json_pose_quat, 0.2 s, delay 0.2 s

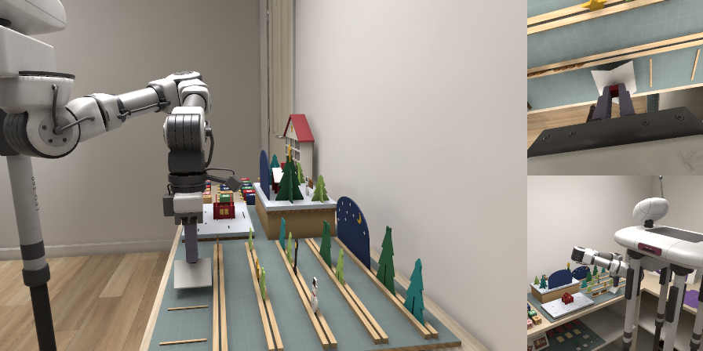R 524 -120 75, 0 0 -100, 3 -100 0, 13. Base. Camera 571 -772 334, 13 98 -17, 99 -14 -1
{"arm": {"position": [0.524, -0.120, 0.075], "rotation": [0.001, 1.000, 0.015, 0.001], "gripper": 0.013}, "base": [0.000, 0.000, 0.000]}

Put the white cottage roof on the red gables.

{"arm": {"position": [0.537, -0.055, 0.129], "gripper": 0.010}}
